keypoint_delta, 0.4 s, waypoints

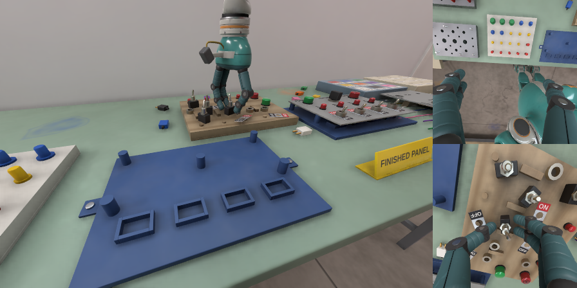R 37 135 392, 0 100 2, -65 -1 76, 28, tips 0 -23 145, 12 22 147, -12 22 147. L -360 -211 4, 0 100 0, 95 0 30, 126, tips 0 75 145, 12 -74 147, -12 -74 147. Base. Head -18 33. Camera 180, 0 55 84, 100 0 0

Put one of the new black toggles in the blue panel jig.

R500500500492500509508500491t500506500i500493500m500493500 L500500500 B500500500 E500499
